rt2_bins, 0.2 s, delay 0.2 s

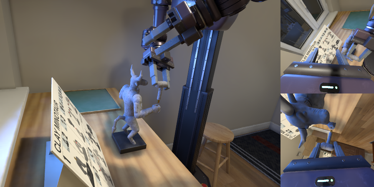R 480 68 284, 52 52 -68, -85 38 -37, 44. L 569 83 415, 31 -73 -61, -89 0 -45, 60. Base. Camera 1006 368 474, -76 -55 -36, -61 79 8

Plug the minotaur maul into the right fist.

0 130 127 125 128 130 128 175 128 128 128 128 128 128 115 128 128 128
